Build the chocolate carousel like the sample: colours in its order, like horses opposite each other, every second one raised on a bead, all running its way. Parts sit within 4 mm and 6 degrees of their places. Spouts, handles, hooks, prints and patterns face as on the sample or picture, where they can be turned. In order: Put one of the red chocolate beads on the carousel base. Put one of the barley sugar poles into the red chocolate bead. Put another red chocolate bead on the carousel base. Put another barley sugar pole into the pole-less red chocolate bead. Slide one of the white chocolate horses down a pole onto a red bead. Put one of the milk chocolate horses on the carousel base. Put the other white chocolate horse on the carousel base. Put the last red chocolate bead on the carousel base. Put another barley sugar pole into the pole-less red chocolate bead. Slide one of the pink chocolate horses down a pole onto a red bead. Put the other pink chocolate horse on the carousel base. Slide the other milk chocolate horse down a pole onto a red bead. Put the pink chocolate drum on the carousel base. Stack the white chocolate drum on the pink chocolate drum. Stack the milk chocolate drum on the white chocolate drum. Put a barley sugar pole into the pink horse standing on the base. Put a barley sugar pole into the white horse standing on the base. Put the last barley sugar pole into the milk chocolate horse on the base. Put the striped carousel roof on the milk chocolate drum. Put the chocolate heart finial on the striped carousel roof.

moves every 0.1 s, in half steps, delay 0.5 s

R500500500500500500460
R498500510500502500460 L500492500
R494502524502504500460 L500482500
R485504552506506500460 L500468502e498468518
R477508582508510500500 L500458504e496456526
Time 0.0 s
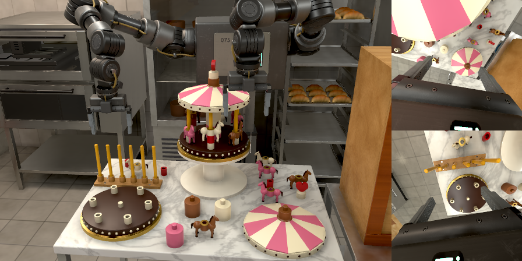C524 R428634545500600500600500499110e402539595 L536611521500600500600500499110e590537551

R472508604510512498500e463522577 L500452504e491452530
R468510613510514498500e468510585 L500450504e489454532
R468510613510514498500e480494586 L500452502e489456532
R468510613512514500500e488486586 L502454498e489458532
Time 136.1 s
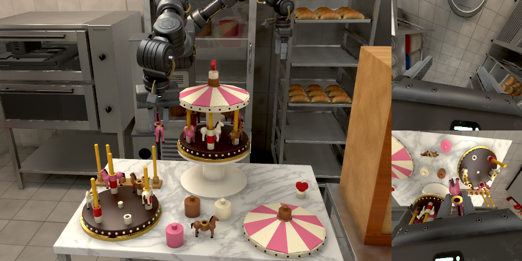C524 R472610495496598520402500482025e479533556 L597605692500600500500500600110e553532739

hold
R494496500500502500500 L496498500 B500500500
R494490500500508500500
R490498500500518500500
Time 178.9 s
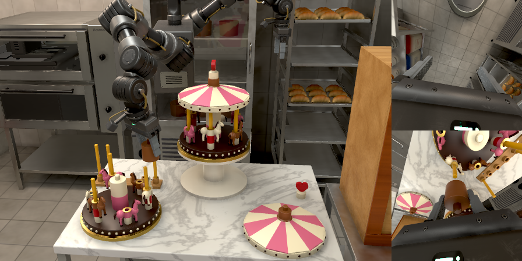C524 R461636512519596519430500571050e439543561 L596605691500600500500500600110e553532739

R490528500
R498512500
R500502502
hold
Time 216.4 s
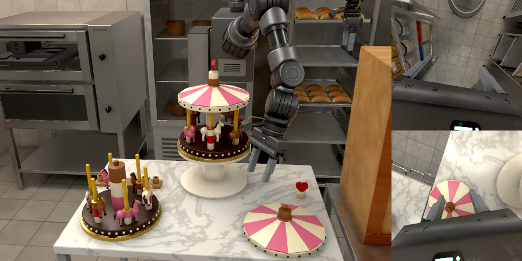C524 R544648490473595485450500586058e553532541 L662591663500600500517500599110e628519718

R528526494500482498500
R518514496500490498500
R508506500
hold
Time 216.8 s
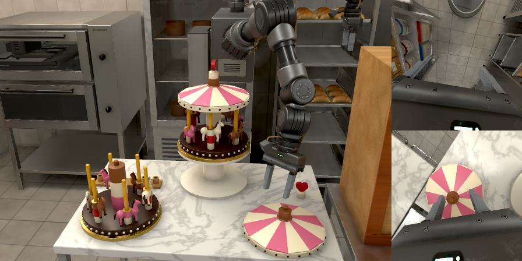C524 R557660488480596481429499570058e558542538 L662591663500600500517500599110e628519718

R498500502500500500500
hold
hold
R498510502e508506500
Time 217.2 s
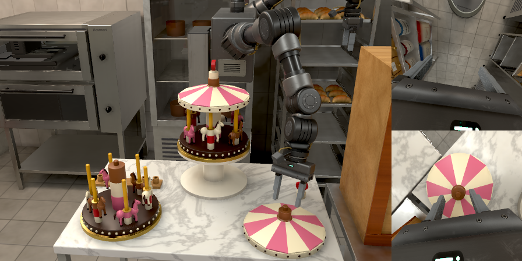C524 R564666486484597479420500560058e560548536 L662591663500600500517500599110e628519718

R496522504
R494540504
R496548502
R496542500
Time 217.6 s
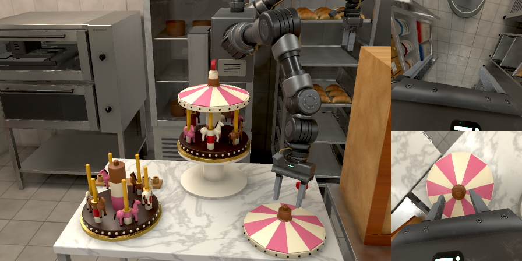C524 R564667486485597479419500559058e560548536 L662591663500600500517500599110e628519718

R500528500
R500514502
hold
R500498502
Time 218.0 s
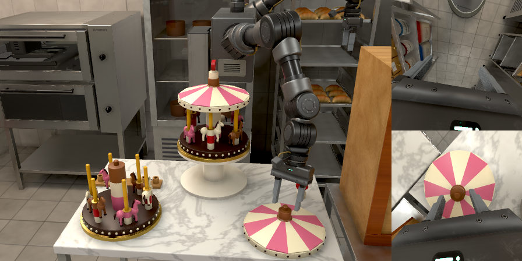C524 R563671487485597479420500559058e561551535 L662591663500600500517500599110e628519718

R500498500500500500475
hold
R500500500
hold
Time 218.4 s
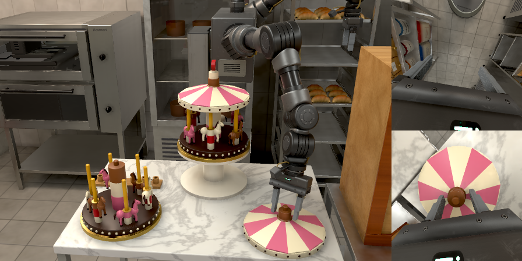C524 R563678487485597479420500559058e561557534 L662591663500600500517500599110e628519718

hold
hold
R500500502500500500495
hold
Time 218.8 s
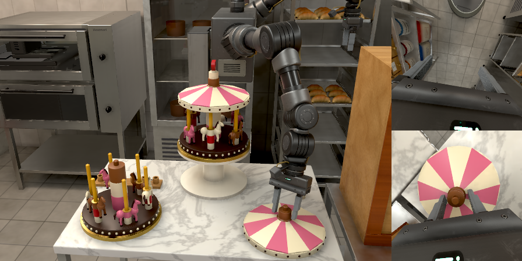C524 R563678487485597479420500559044e561557534 L662591663500600500517500599110e628519718

hold
R500484502
R498462502
R494428500498502500500
R484402502498506500500e492420522
R462394503498512500500e480414526
R440400503500520500500e470422525
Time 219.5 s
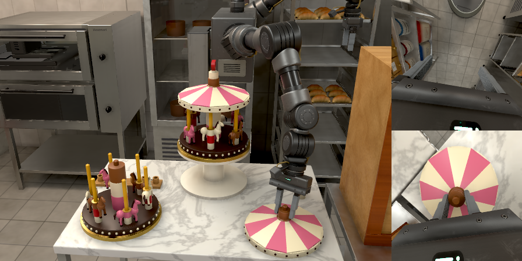C524 R563678487485597479420500559035e561557534 L662591663500600500517500599110e628519718

R414420502500528500500
R400438500500534502500
R390454500500536502500
R388456500500536502500
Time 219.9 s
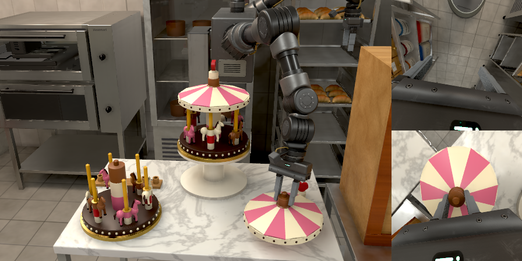C524 R561663486484597479421500561035e559546536 L662591663500600500517500599110e628519718

R390458504500536500500
R392456506500538500500e456480511
R390456510500538502500
R392454510498538502500
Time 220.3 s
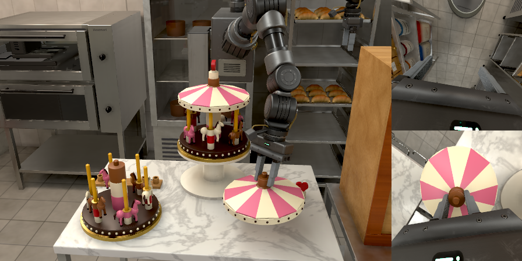C524 R543648487481597483435500576035e550533540 L662591663500600500517500599110e629519718

R392456516498538502500
R392456518500538500500
R392456524500538500500
R391454528500538502500
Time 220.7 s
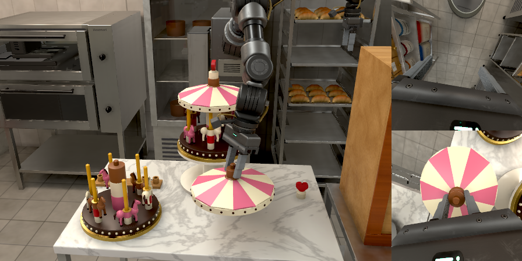C524 R520640486477597489458500591035e539529542 L662591663500600500517500599110e628519718

R395456532500536502500
R397456534500536502500
R399456538500538502500
R399456542500538502500
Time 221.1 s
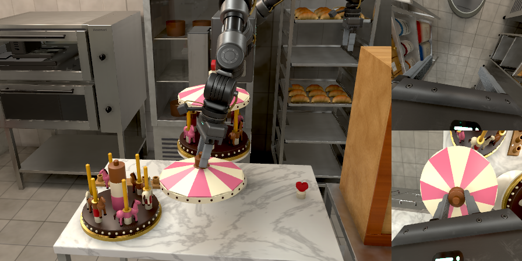C524 R498632489475597496483500599035e529526545 L662591663500600500517500599110e629519718

R399456546500538500500e456496521
R401456548498536500500
R399456548498536502500
R401464546500536502500
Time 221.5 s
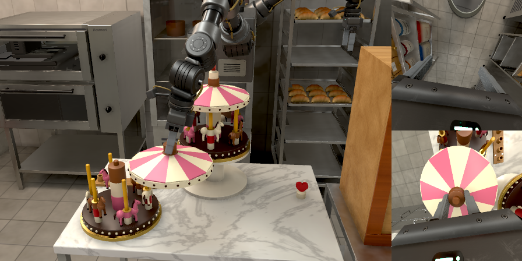C524 R477624495474597503510500600035e518524548 L662591663500600500517500599110e629519718

R409492544502536500500
R419522539500532500500
R444546527500520502500
R470554513500510502500
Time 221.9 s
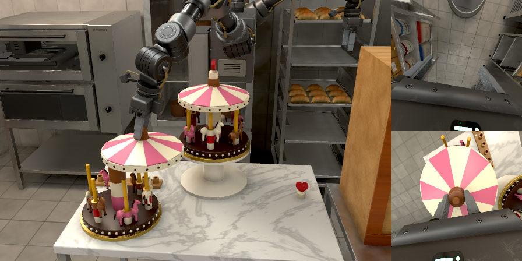C524 R456616503476597509536500593035e508523552 L662591663500600500517500599110e628519718

R492546506
R502528502
R504508502
hold
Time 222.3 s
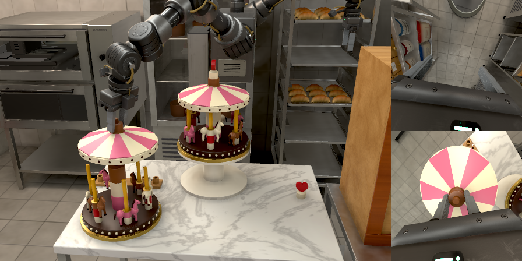C524 R438616511479597515557500582035e497528555 L662591663500600500517500599110e628519718

R500496502
hold
hold
R504504500
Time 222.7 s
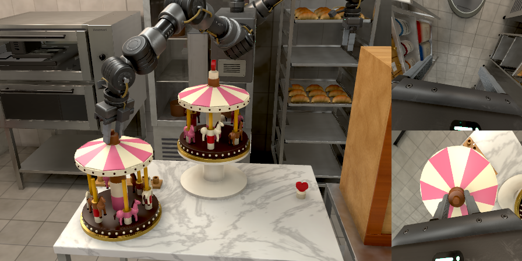C524 R435625512479597515559500581035e492534554 L662591663500600500517500599110e628519718

R506514498500502500500
R504528500
R502536500
R500536500
